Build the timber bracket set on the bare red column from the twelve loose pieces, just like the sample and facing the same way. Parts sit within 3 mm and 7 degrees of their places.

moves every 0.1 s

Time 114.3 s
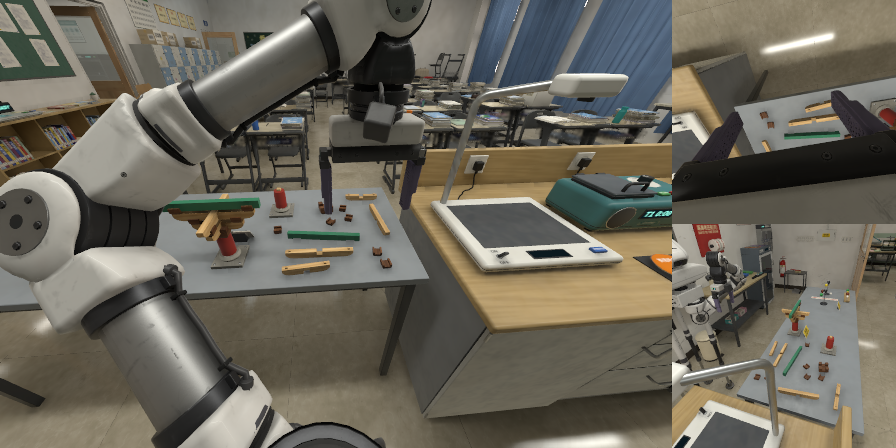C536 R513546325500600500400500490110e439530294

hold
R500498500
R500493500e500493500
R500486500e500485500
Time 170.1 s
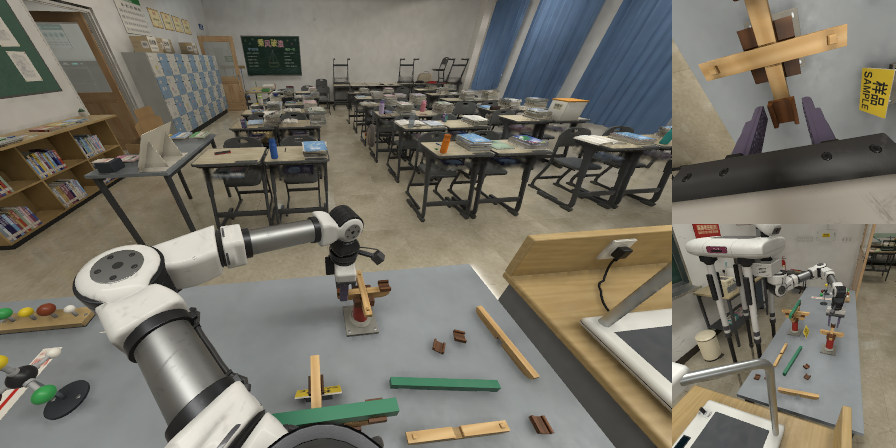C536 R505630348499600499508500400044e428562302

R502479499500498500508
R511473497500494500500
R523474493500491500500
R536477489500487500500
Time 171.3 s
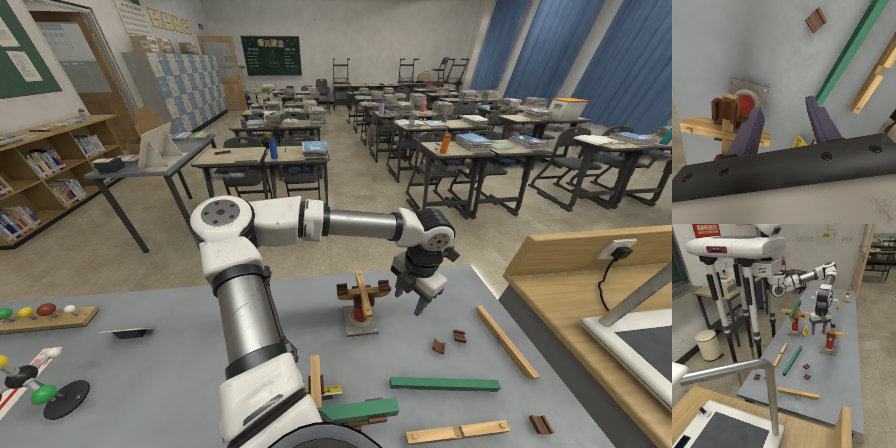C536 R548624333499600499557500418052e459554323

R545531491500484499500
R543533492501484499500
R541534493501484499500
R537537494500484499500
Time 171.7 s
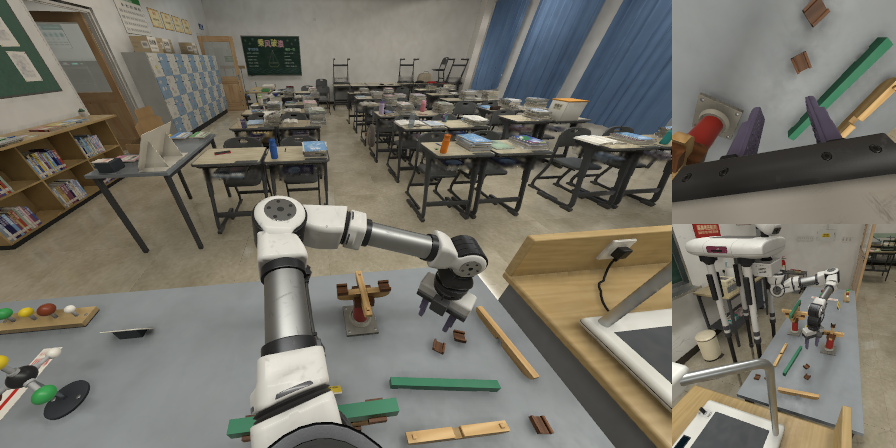C536 R563636329499600500573501431052e477559332

R531539495500485499500
R519538496500487500500
R508534498501489500500
R502525500501493499500
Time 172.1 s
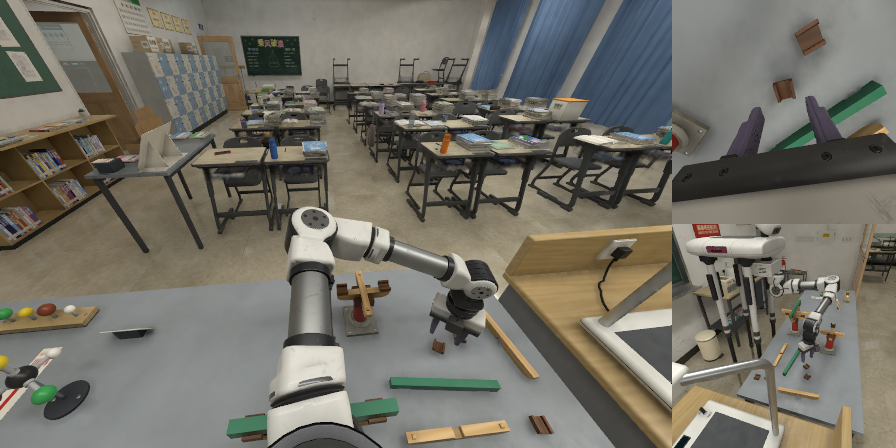C536 R574653327499600500586500449052e488567335

R500517500501496499500
R500509500500498500500
hold
hold
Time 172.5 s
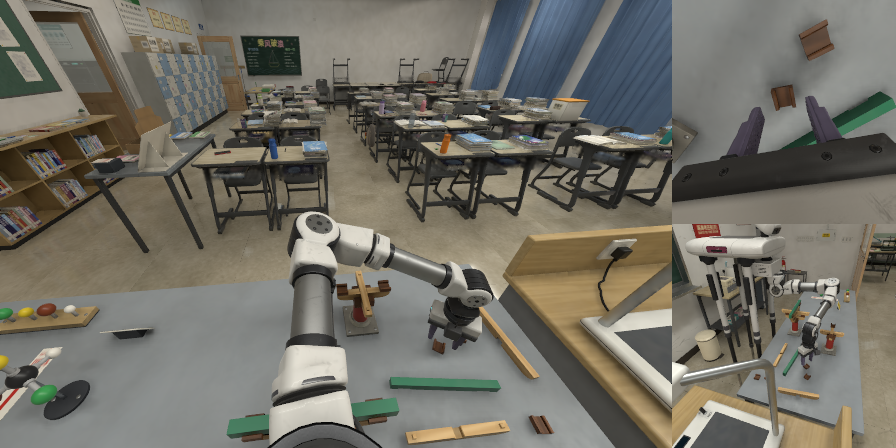C536 R574658327500600500588500452052e489570335

hold
R500510500500501500500
R500520500500503500500
R500522500
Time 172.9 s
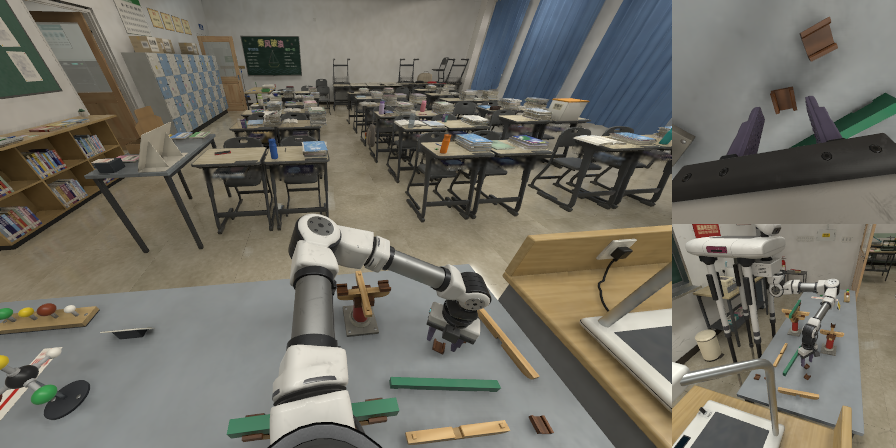C536 R574662327500600500587500451052e490572336

R500517500
R500513500
R500510500
R500506500
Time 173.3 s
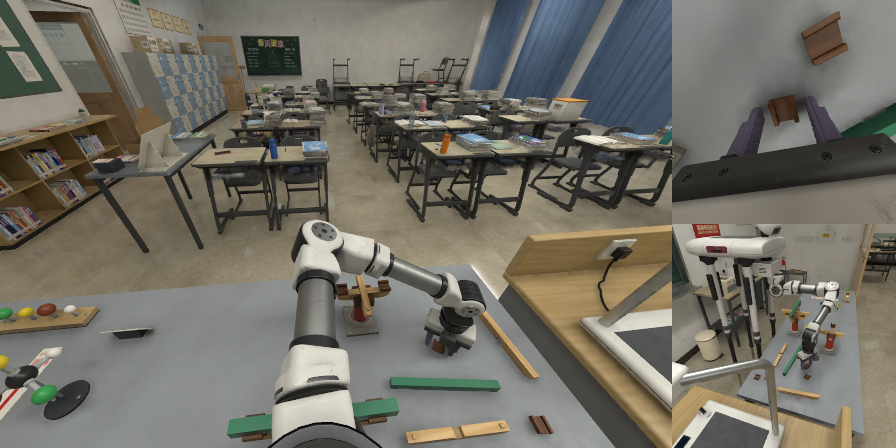C536 R574668327500600500587500450052e490576336

hold
hold
R500499500500500500460
R500500500500500500460
R500500500500500500460
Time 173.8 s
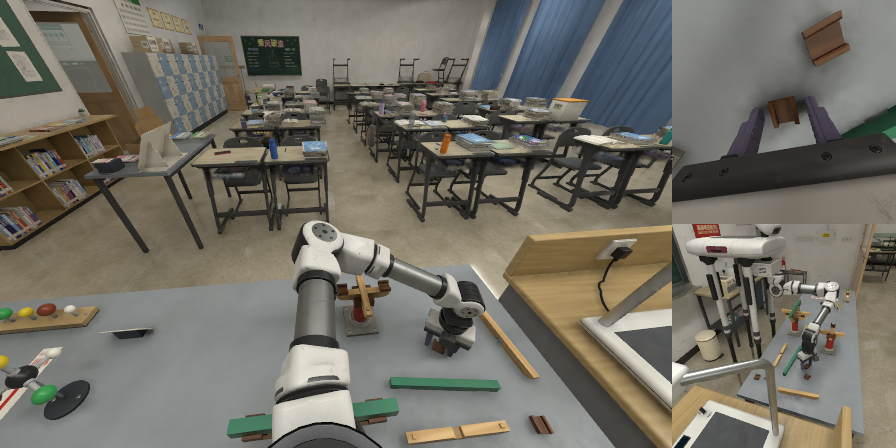C536 R574668327500600500587500450044e491576336

hold
R501500500500500500463
hold
R500500500
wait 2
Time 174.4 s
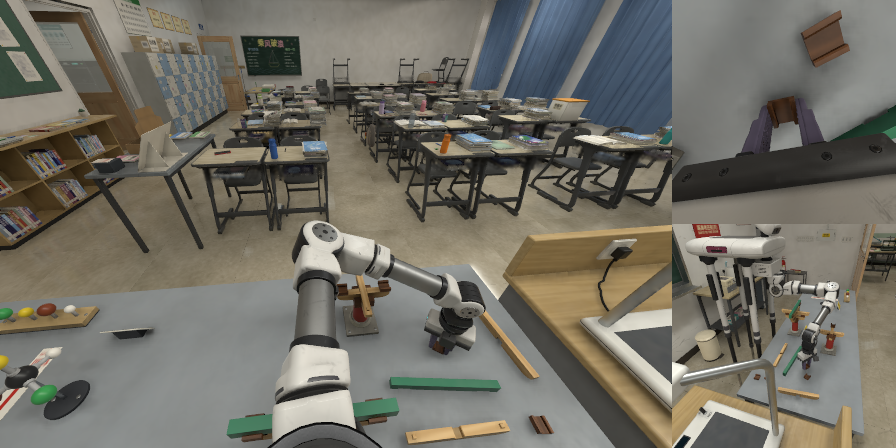C536 R574668327500600500587500450029e491576336

hold
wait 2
R499490500
R496480501
R488471502500496500500
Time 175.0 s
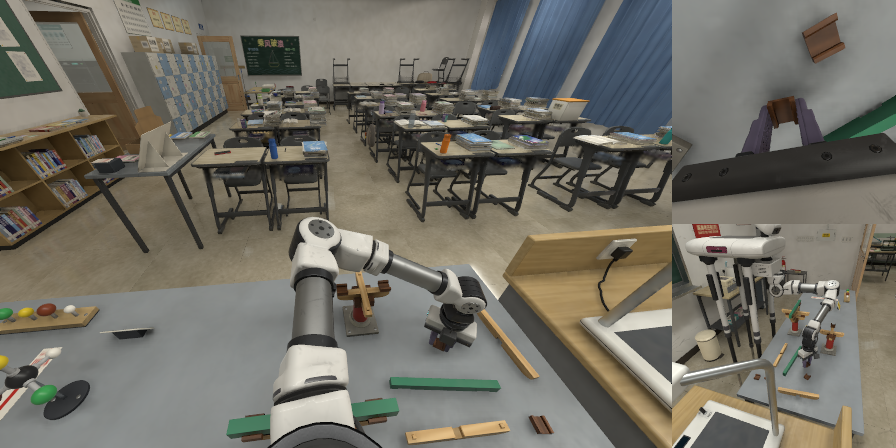C536 R574664327500600500587500450029e489573336

R479468502500492500500
R472463504500489500500
R470460506500487500500
R467459507500487500500
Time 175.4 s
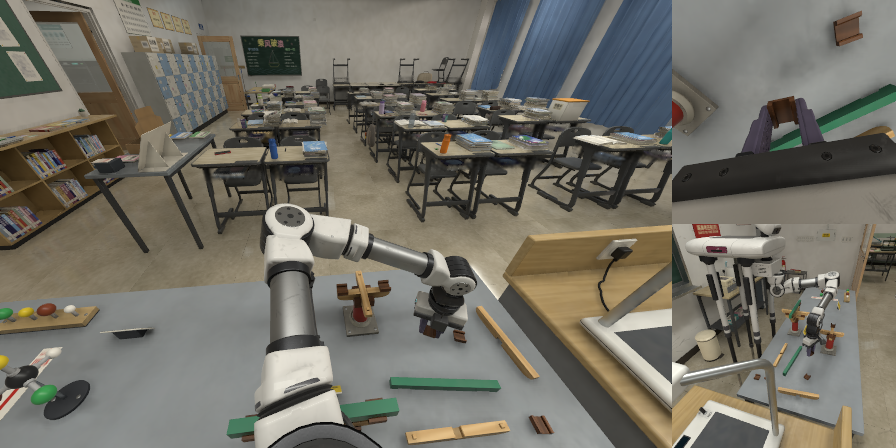C536 R564649329500600501593500463029e477564332

R465461508499487500500
R463463509499487500500
R462465510500487501500
R461466509500487501500
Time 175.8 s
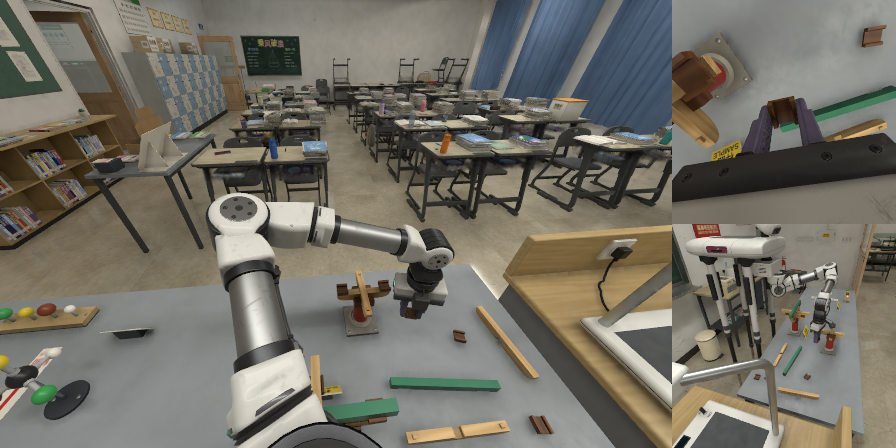C536 R547632333500600501599500483029e461554324

R460468508500487501500e462489475
R458474505500488500500e458505475
R457481502499488500500e459509474
R460491499499490500500e465505474
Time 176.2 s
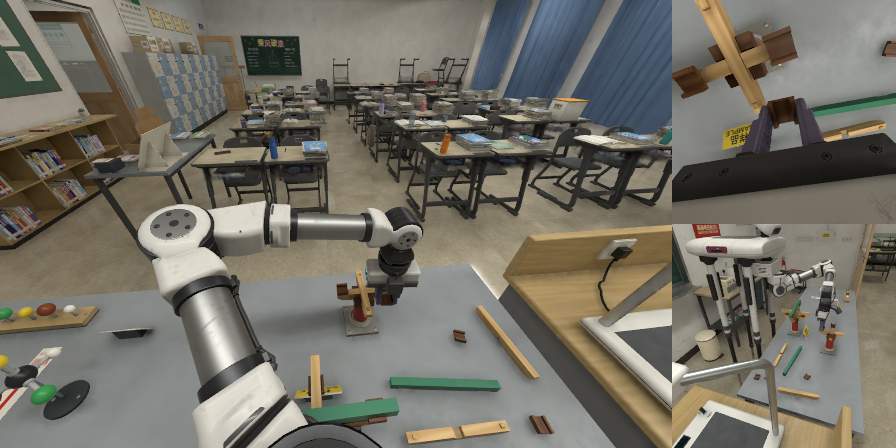C536 R532622335501600500600499499029e444553314

R467499497500492501500
R478506498500494501500
R487508500
R494506501500498500500
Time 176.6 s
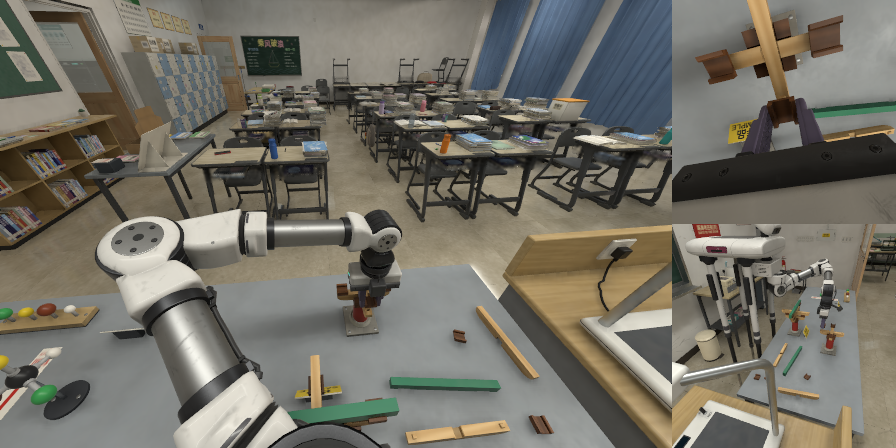C536 R521624334500600500600500508029e436553307

hold
hold
hold
R501505500499500500500
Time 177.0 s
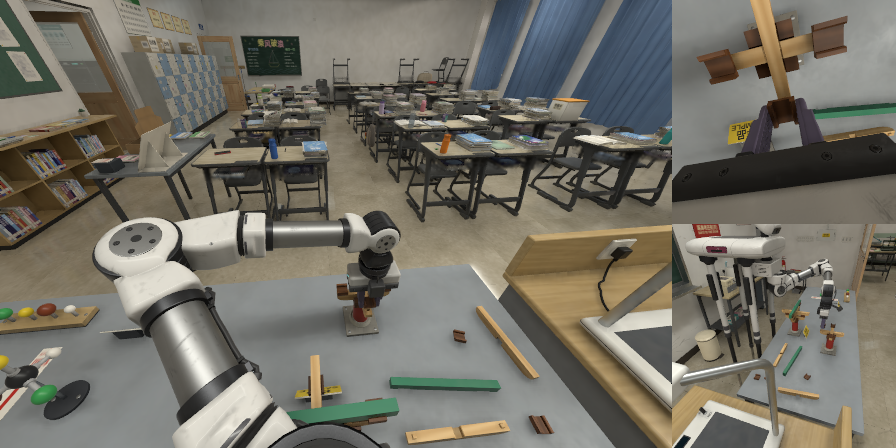C536 R521624335500600500600500508029e436553306

R501510499
R501512499
R500510500
R500507500
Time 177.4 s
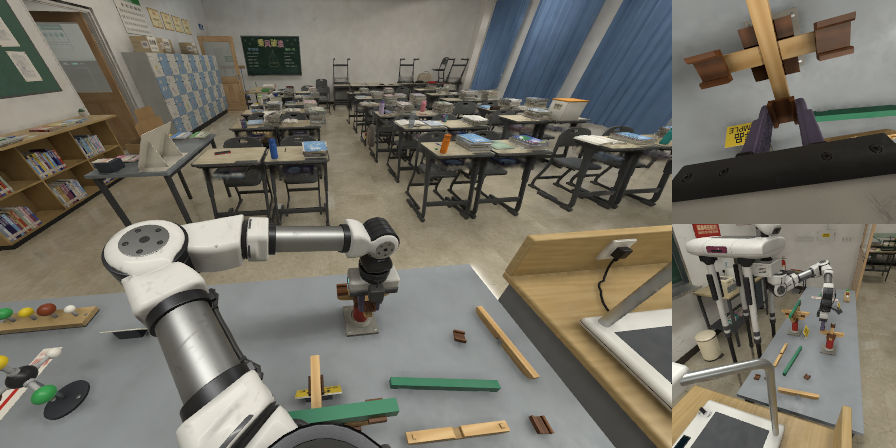C536 R521629334500600499600500509029e436555308

R500505501500501500500
R500503500
hold
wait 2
R500500500500500500515
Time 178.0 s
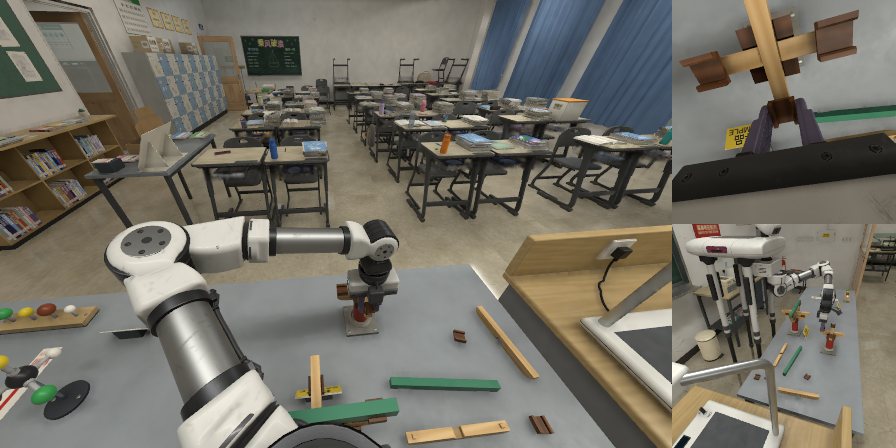C536 R521630334500600499600500508029e436556308

hold
hold
hold
hold
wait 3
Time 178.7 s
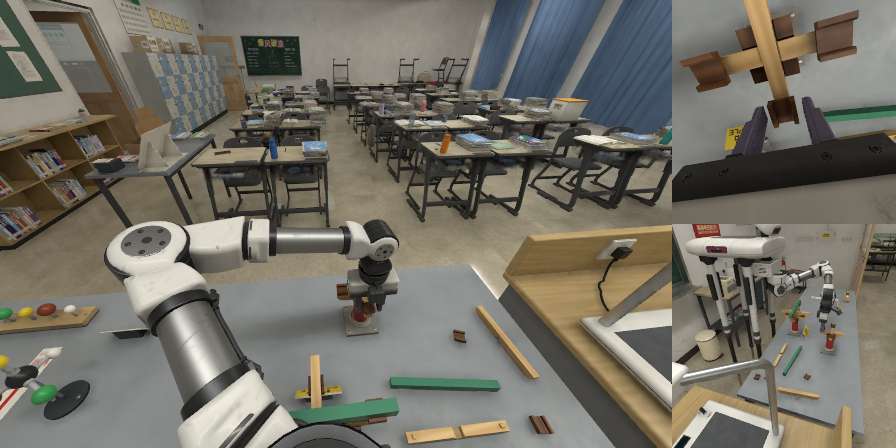C536 R521630334500600499600500508044e436556308

R500487500
R500474500500500500508
R502466499
R507468496500501500500
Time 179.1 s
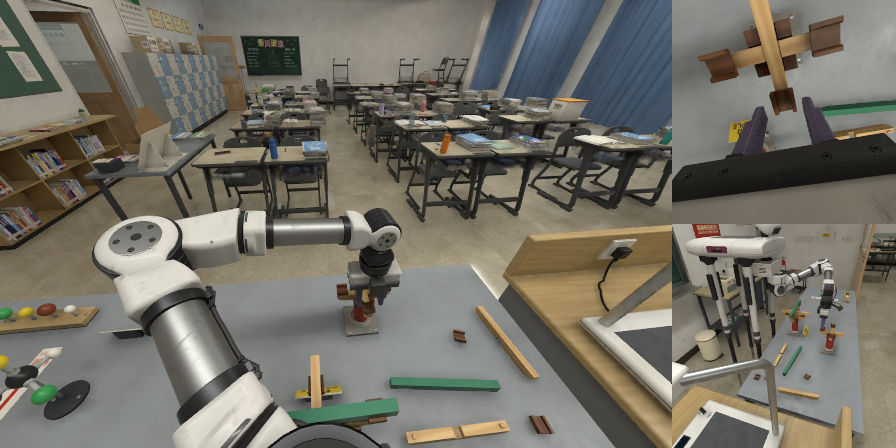C536 R522621334500600499600500508044e436552306

R522479489
R536494481500502500500
R545507476e533507531
R548515475500502500500e537520537
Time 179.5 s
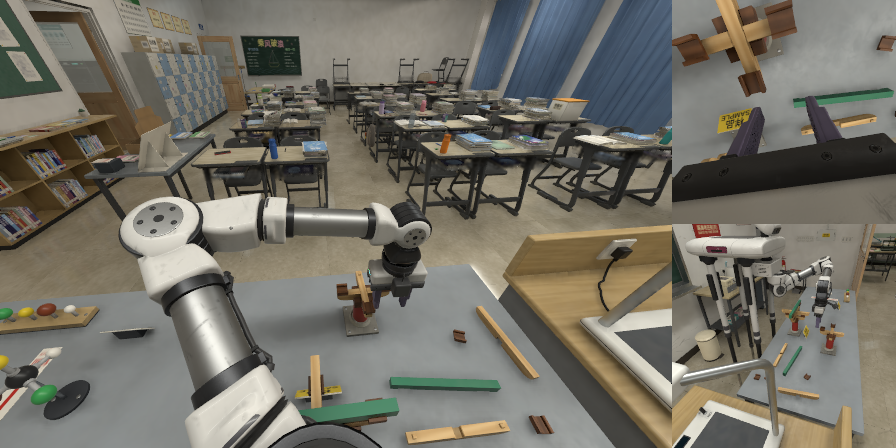C536 R534617328500600500600500506052e445549313

R549519474e543518536
R548520474500502500500
R548520474
R548521475500502500500
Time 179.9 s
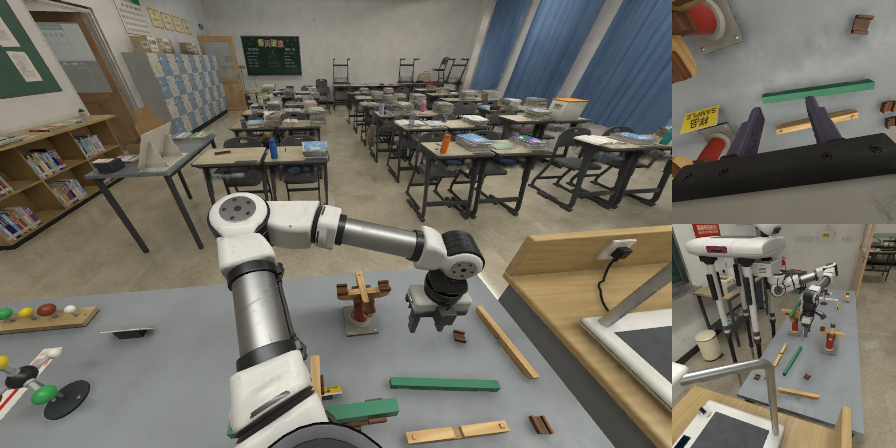C536 R554625317499600500600501503052e465554326

R548522475
R547522475500501499500
R547523475500502499500
R546524476
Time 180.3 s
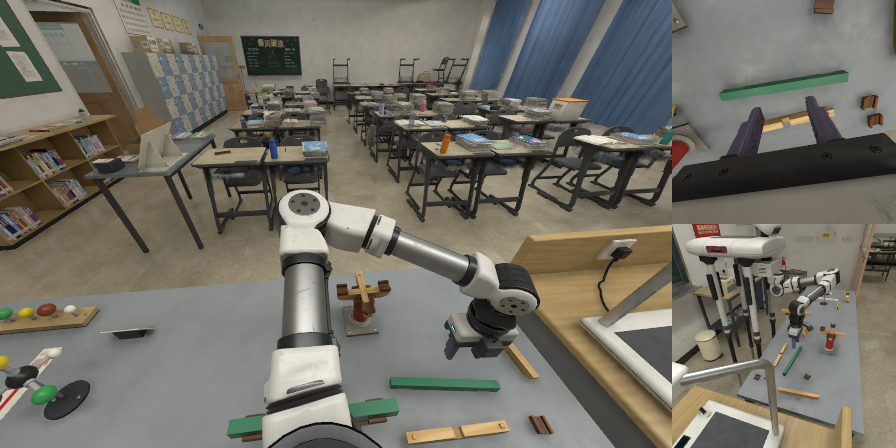C536 R573634306499600500600501501052e489557333

R547524475500502499500e556519506
R547523475
R547522475500502500500
R547521475
